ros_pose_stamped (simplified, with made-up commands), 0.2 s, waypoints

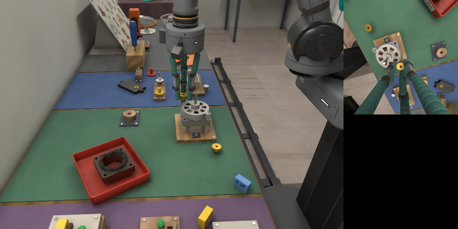R 508 -12 104, 0 0 -100, 90 43 0, 23. Base. Camera 569 663 489, -3 -83 -56, -100 4 -1
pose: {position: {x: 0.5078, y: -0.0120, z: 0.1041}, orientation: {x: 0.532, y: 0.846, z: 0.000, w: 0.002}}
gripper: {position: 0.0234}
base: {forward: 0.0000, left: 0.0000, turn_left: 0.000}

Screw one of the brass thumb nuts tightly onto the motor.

pose: {position: {x: 0.5078, y: -0.0130, z: 0.1021}, orientation: {x: 0.724, y: 0.689, z: -0.001, w: 0.001}}
gripper: {position: 0.0176}
